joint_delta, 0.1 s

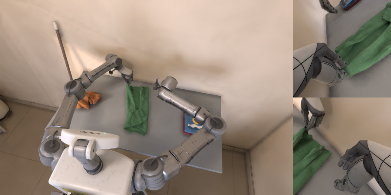R joints 71 62 -64 111 62 -59 52, 705 -173 127, 2 10 -99, 94 34 5, 34, tips 14 25 134, 25 76 136, 7 76 135, -11 76 131. L joints 82 31 -62 53 105 -73 -49, 791 83 68, 0 7 -100, -12 99 7, 0, tips 20 -55 130, 29 -64 137, 6 -50 131, -11 -52 131. Torso joints 654. Base. Camera -125 -241 1104, 61 11 -79, 19 -98 1

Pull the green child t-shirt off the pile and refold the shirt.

Rt500500500r500499500 L533449479439476467500500t502477487i492526489m500501499
